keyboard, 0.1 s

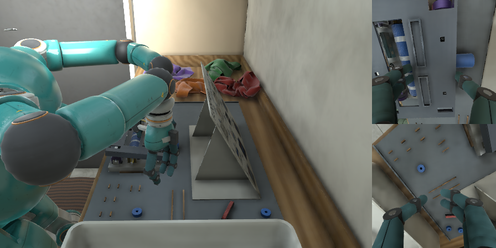R -61 473 595, 0 100 -1, 48 1 88, 25, tips 0 -22 145, 12 20 146, -12 20 146. L -109 531 883, -14 99 -2, 98 14 -13, 80, tips 0 49 146, 12 -50 147, -12 -47 147. Base. Camera 606, 0 49 87, 100 0 0

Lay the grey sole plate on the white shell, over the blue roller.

L> f1 x15
